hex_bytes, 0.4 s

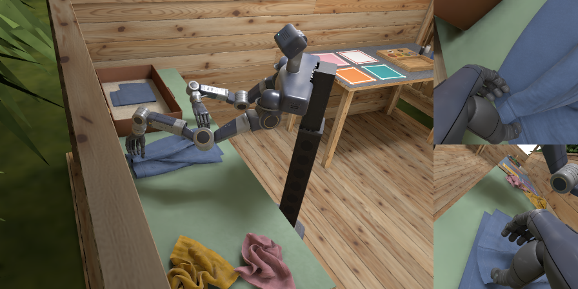R 28 1101 1713, 15 93 -35, 34 -38 -86, 54, tips 13 12 124, 22 81 126, 4 81 125, -13 81 122, -27 83 109. L -280 1114 1455, 14 93 -33, 52 -35 -78, 53, tips 15 -13 124, 21 -81 125, 4 -80 125, -13 -80 122, -28 -83 109. Base. Camera 1165, 5 58 82, 100 -9 0

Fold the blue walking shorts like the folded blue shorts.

7F18717FC9057F679074D81380D80C8008008008008008008008008008008008007FB7F77B78C883680A746800800800800800800800800800800800800800800800800800800
